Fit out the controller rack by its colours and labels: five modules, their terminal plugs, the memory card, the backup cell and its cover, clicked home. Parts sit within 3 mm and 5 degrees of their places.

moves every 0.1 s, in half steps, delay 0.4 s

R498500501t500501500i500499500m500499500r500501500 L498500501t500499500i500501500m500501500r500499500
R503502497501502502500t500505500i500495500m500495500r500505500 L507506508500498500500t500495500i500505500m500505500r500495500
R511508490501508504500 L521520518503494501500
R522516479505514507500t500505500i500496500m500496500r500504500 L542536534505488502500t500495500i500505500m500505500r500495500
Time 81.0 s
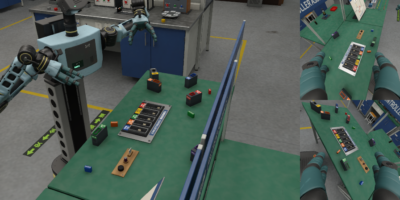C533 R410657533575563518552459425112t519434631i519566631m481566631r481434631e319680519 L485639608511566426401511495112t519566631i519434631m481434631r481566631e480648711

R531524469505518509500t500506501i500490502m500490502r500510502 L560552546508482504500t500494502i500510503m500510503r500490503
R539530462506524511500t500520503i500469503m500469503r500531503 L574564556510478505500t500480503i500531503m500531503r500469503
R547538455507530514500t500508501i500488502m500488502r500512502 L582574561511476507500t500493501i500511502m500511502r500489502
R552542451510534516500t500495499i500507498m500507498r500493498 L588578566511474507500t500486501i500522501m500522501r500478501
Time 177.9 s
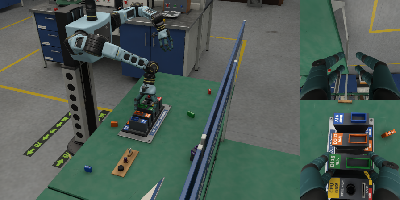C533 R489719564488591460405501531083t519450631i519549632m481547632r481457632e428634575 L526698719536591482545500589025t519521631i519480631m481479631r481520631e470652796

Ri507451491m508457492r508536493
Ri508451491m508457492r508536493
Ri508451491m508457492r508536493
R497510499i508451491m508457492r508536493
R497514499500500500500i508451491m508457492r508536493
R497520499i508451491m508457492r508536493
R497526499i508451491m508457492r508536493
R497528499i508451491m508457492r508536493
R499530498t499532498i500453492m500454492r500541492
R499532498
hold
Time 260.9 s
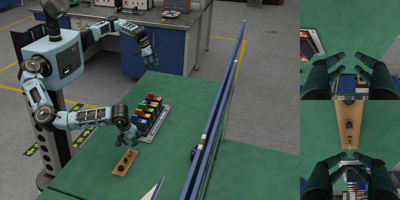C533 R473719500514592536407500536013t518485631i519515631m481515631r481485631e389679489 L500697649539591487531500595021t519519631i519481631m481481631r481519631e431653715

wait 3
R498498501
hold
hold
R497510503
R497522503500498500500
R497528503
R498528501
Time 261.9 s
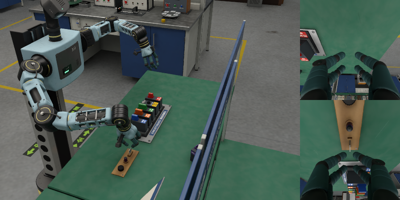C533 R473719500514592536407500536013t518485631i519515631m481515631r481485631e389679489 L500697649539591487531500595021t519519631i519481631m481481631r481519631e431653715

R498522501
R497516499
R497510499
hold
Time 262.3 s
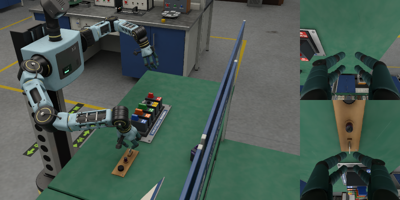C533 R473722501514592536406500535013t518485631i519515631m481515631r481485631e389680490 L500697649539591487531500595021t519519631i519481631m481481631r481519631e431653715

hold
Rt500505500i500496500m500495500r500505500
hold
Ri500495500m500495500r500505500
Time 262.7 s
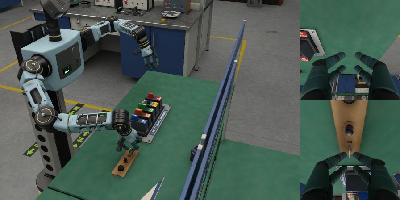C533 R473726501513592536406500535013t518485631i519515631m481515631r481485631e389681490 L500697649539591487531500595021t519519631i519481631m481481631r481519631e431653715

Rt500505500i500495500m500495500r500505500
Rt500505500i500496500m500495500r500505500
Rt500505500i500495500m500495500r500505500
Rt500501500i500499500m500497500r500502500
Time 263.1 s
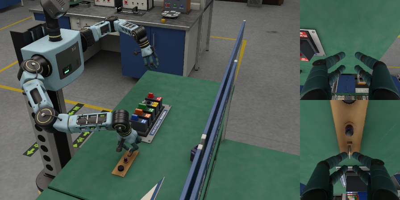C533 R473726501513592536406500535008t518488631i519512631m481512631r481488631e389681490 L500697649539591487531500595021t519519631i519481631m481481631r481519631e431653715

Rt500510494i500483491m500484491r500516491
R498498501t500521487i500468478m500469478r500531478
R498494501t500527480i500460466m500461466r500539466
R498488501t500526482i500461467
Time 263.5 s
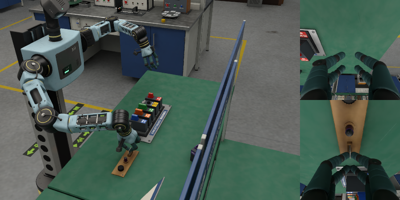C533 R473726501513592536406500535000t518493631i519509631m481508631r481493631e389681490 L500697649539591487531500595021t519519631i519481631m481481631r481519631e431653715

R498482501
R497478499m500463468
R497482499t500525483
R498486501
hold
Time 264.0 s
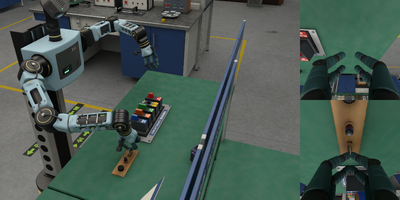C533 R473725501513592536406500535000t518495629i519506630m481505630r481495630e389681490 L500697649539591487531500595021t519519631i519481631m481481631r481519631e431653715

hold
hold
hold
hold
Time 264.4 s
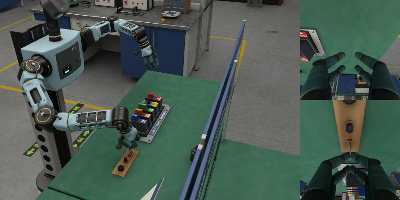C533 R473722500514592536406500535000t518495629i519506630m481505630r481496630e389680490 L500697649539591487531500595021t519519631i519481631m481481631r481519631e431653715

R497478503
R500454511
R502428529501500502500
R506416551499500503500
R512416579
R516424601499500503500
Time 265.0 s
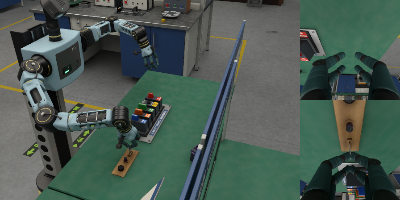C533 R473721501513592536406500535000t518495629i519506630m481505630r481496630e390680490 L500697649539591487531500595021t519519631i519481631m481481631r481519631e431653715

R519438616
R520450625503500503500
R520460631e551490541
R519468634505500502500
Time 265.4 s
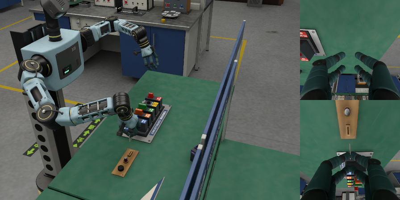C533 R474708508513593535407499536000t518495629i519506630m481505630r481496630e393676490 L500697649539591487531500595021t519519631i519481631m481481631r481519631e431653715

R521474633
R521478633
R522482635503498501500
R521484633503498501500
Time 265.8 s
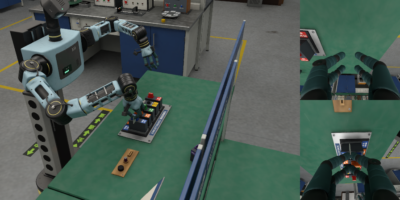C533 R478699529511593536407498536000t518495629i519506630m481505630r481496630e401674496 L500698649539591487531500595021t519519631i519481631m481481631r481519631e431653715

R519492627503500501500
R517502617503500501500t500524484i500461466
R514516601
R512530585
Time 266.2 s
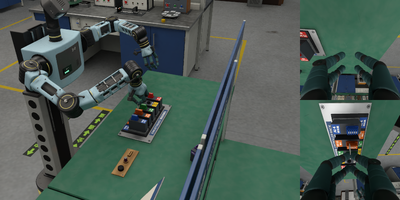C533 R483695553510592537407496535000t518495629i519506630m481505630r481496630e411673506 L500697649539591487531500595021t519519631i519481631m481481631r481519631e431653715

R507542559
R503548537500500500500
R500542517
R498534507
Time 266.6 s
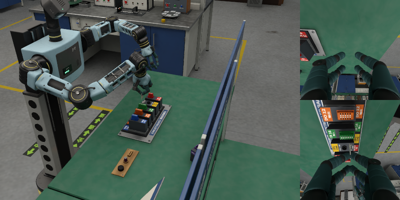C533 R486695574508592538406494535000t518495629i519506630m481505630r481496630e418671519 L500698649539591487531500595021t519519631i519481631m481481631r481519631e431653715

R498522501
hold
R497502499
hold
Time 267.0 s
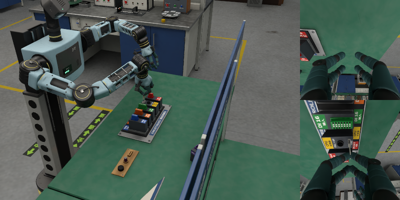C533 R488702583508592538406494535000t518495629i519506630m481505630r481496630e420673525 L500698649539591487531500595021t519519631i519481631m481481631r481519631e431653715

hold
hold
hold
hold
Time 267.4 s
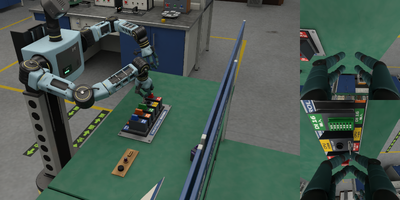C533 R488705583508592538406494535000t518495629i519506630m481505630r481496630e419675525 L500698649539591487531500595021t519519631i519481631m481481631r481519631e431653715

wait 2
R497502499
R497506499
R497508499
R497508499
R497508499
R497508499
R497506499
R497504499
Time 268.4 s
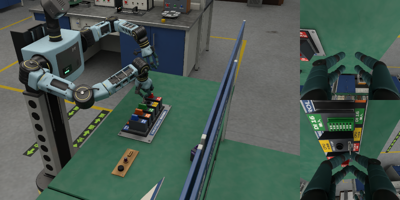C533 R488706583508592538406494535000t518495629i519506630m481505630r481496630e419675525 L500698649539591487531500595021t519519631i519481631m481481631r481519631e431653715

R497502499
hold
Rt500524485i500461465
hold
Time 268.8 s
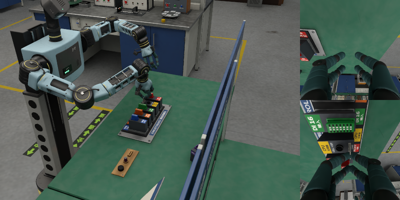C533 R488708583508592538406494535000t518495629i519506630m481505630r481496630e419676525 L500698649539591487531500595021t519519631i519481631m481481631r481519631e431653715

hold
R497506499499500498500
R497514499
R497520499
R497522499499500498500
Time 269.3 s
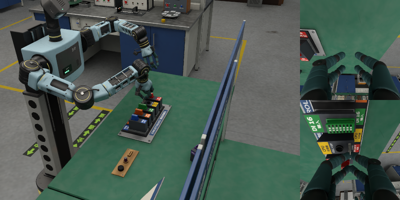C533 R488708583508592538406494535000t518495629i519506630m481505630r481496630e419676525 L500698649539591487531500595021t519519631i519481631m481481631r481519631e431653715

R497522499
R497522499
R497526499
R497524499
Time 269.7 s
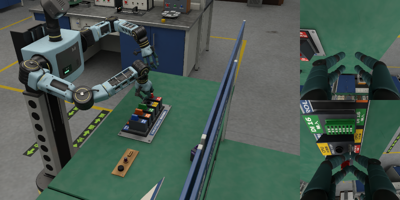C533 R488710583509592537406495535000t518495630i519506630m481505630r481496630e419677525 L500697649539591487531500595021t519519631i519481631m481481631r481519631e431653715

hold
R499520498t501526482i500462469
R499512498
R499506498
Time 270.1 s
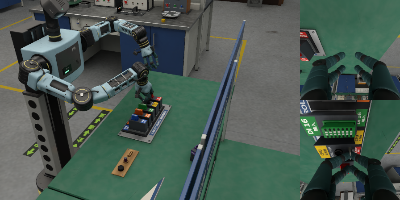C533 R488712583510592537406496535000t518495629i519506630m481505630r481496630e418678525 L500697649539591487531500595021t519519631i519481631m481481631r481519631e431653715

R499502498
R497498499
hold
hold
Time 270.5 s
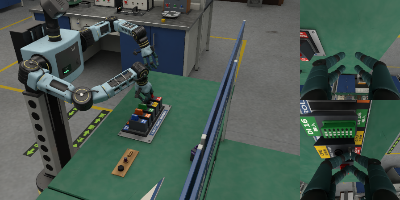C533 R488712583510593537406496535000t518495629i519506630m481505630r481496630e418678525 L500697649539591487531500595021t519519631i519481631m481481631r481519631e431653715

hold
hold
hold
Rt500514493i500478487m500478487r500522487
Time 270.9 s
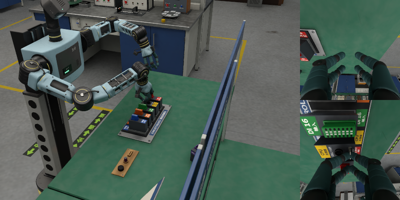C533 R488712583509593537406495535000t519495629i519506630m481505630r481496630e418678525 L500698649539591487531500595021t519519631i519481631m481481631r481519631e431653715

Rt500501500i500501500m500501500r500501500
Rt500498500i500502500m500502500r500498500
Rt500496500i500504500m500504500r500496500
Rt500494500i500505500m500506500r500493500
Rt500492501i500506500
Rt500495501i500504500m500505500r500495500
Rt500496501r500497500
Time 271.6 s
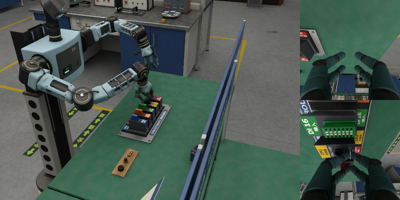C533 R488712583509592537406496535000t519494630i519509631m481507631r481494631e418678525 L500697649539591487531500595021t519519631i519481631m481481631r481519631e431653715

Rm500502500
Rt500496502i500500501
hold
Rt500495502r500499500
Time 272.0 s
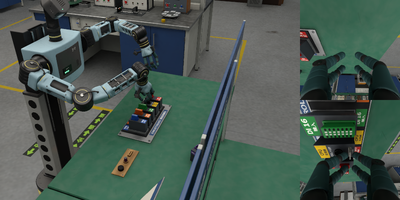C533 R488712583509592537406495535010t519488630i519514630m481513631r481488631e418678525 L500697649539591487531500595021t519519631i519481631m481481631r481519631e431653715

hold
Rt500494502
R499496498
R499476498t500493502
R500452494500502500500t500487501i500506499m500506500r500494500
R493434469500510500500t500487500m500507500e501472474
R485430437500520500500t500496499i500506500
R479448401501532497500t500502499r500497500
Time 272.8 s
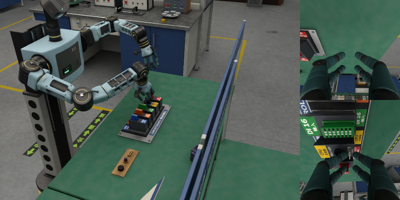C533 R487712583509592537406495535011t519487631i519514631m481514631r481485631e418678525 L500697649539591487531500595021t519519631i519481631m481481631r481519631e431653715

R475470379501540497500
R473492367501544497500t500503500
R474504365500544500500
R473510363499544498500
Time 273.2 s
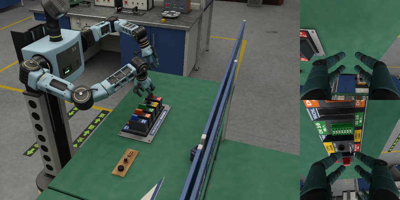C533 R487703579511592536408496540029t519474632i519519631m481520631r481480631e418675520 L500698649538591487531500595021t519519631i519481631m481481631r481519631e431653715

R473512363499546498500
R473514363499546498500
R474512365499546498500
R474512365499546498500
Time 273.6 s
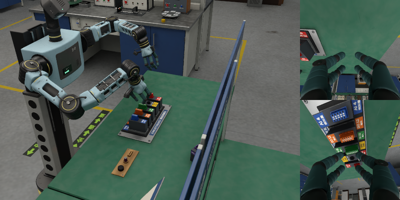C533 R483699557522592533421497561026t519479631i519521631m481521631r481479631e409677505 L500697649539591487531500595021t519519631i519481631m481481631r481519631e431653715

R474512365499544498500
R474514365497544499500
R475516367497544499500
R475522373497544499500
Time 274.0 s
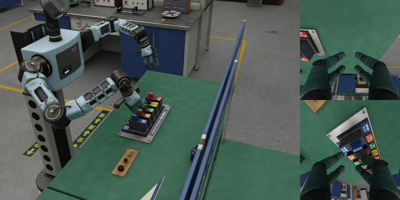C533 R479701533531591526441498581026t519479631i519521631m481521631r481479631e396679494 L500697649539591487531500595021t519519631i519481631m481481631r481519631e431653715

R477530380497542499500
R481540396497536499500
R484548414497530499500
R485554437497522499500
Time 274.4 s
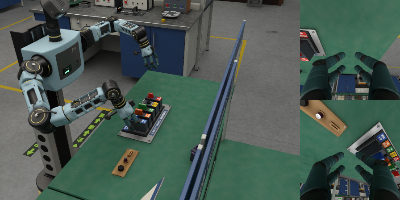C533 R475704510538591516464499593026t519479631i519521631m481521631r481479631e384679486 L500697649539591487531500595021t519519631i519481631m481481631r481519631e431653715

R489556459499514498500
R494548479
R497538491
R497524497
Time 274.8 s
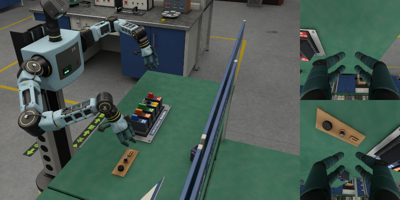C533 R472710491541591506486499599026t519479631i519521631m481521631r481479631e375680483 L500697649539591487531500595021t519519631i519481631m481481631r481519631e431653715

hold
R498504501
hold
hold
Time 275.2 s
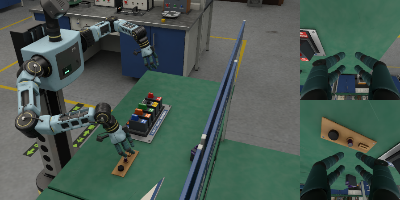C533 R471719485542591504492500600026t519479631i519521631m481521631r481479631e372682483 L500697649539591487531500595021t519519631i519481631m481481631r481519631e431653715

hold
hold
R496510501
R495520504498502501500
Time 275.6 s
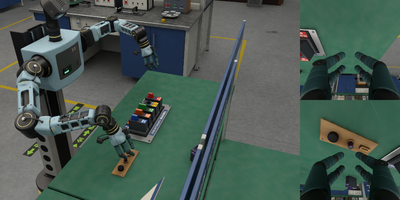C533 R471721485542591503492500600026t519479631i519521631m481521631r481479631e372682483 L500697649539591487531500595021t519519631i519481631m481481631r481519631e431653715

R494526502
R494526502
R496522501
R498518501
R498510501
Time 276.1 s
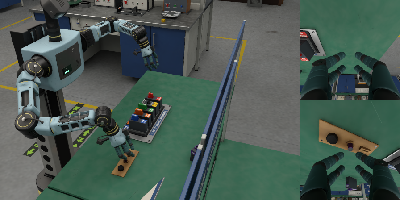C533 R471723485542591503493500600026t519479631i519521631m481521631r481479631e372682483 L500697649539591487531500595021t519519631i519481631m481481631r481519631e431653715

hold
hold
Rt500505500i500495500m500496500r500505500
hold
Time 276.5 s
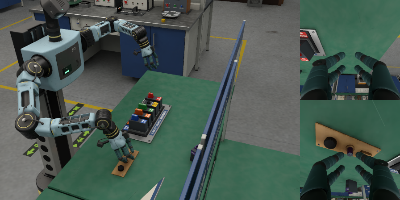C533 R470727485542591502493501600026t519479631i519521631m481521631r481479631e371684484 L500697649539591487531500595021t519519631i519481631m481481631r481519631e431653715

Rt500506500i500495500m500496500
Rt500506500i500495500m500496500r500505500
Rt500506500i500495500m500496500r500505500
Rt500506500i500495500m500496500
Rt500500499i500500499m500496500r500505500
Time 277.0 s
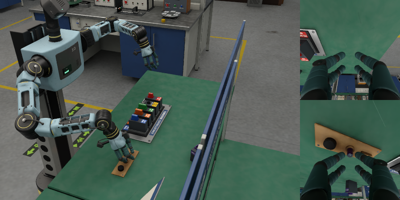C533 R470727485542591502493501600020t519482631i519518631m481519631r481482631e371684484 L500697649539591487531500595021t519519631i519481631m481481631r481519631e431653715

Ri500500499m500496500r500505500
Rm500496500
Rm500496500r500505500
Rm500496500r500505500
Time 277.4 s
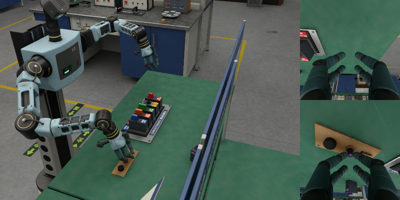C533 R470727485542591502493501600011t519487632i519515632m481515631r481487631e371684484 L500697649539591487531500595021t519519631i519481631m481481631r481519631e431653715

Rt500499500m500496500
Rm500501500r500501500
Rt500507498i500489496m500490496r500510495
Rt500514494i500478490m500480489r500520488
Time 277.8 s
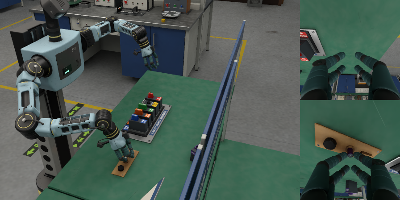C533 R470727485541591502493501600013t519486631i519515631m481510631r481492631e371684484 L500697649539591487531500595021t519519631i519481631m481481631r481519631e431653715

Rt500519491i500472485m500473484r500526483
hold
hold
hold
